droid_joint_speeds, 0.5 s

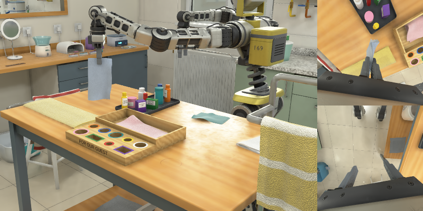R joints 100 10 -92 86 -80 90 -121, 429 25 183, 0 1 -100, -31 95 1, 75. L joints 85 69 -53 48 66 -112 20, 407 631 231, 1 0 -100, -72 69 0, 6. Torso joints 433. Base. Camera -887 1642 553, 65 -70 -31, -73 -68 1

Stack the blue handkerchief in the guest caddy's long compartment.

[0.00, 0.00, 0.00, 0.00, 0.00, 0.00, 0.00, 0.32, -0.13, 0.32, 0.09, 0.06, 0.06, 0.00, 0.39, 0.93, 0.000, 0.000, 0.000, 0.000]
